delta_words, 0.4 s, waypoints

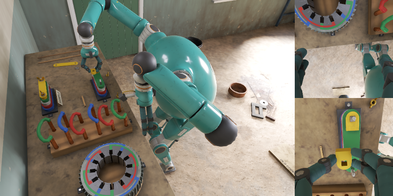R -285 686 922, 0 100 0, 91 0 41, 22, tips 0 -20 145, 12 20 146, -12 19 146. L 2 575 491, 0 100 0, -25 0 97, 126, tips 0 75 145, 12 -74 147, -12 -74 147. Base. Camera 846, 2 70 71, 100 -3 0

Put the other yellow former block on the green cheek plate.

R right 24 down 2 near 24 cw 1 close 15t500515494i500489497m500488496 L right 0 B500500500
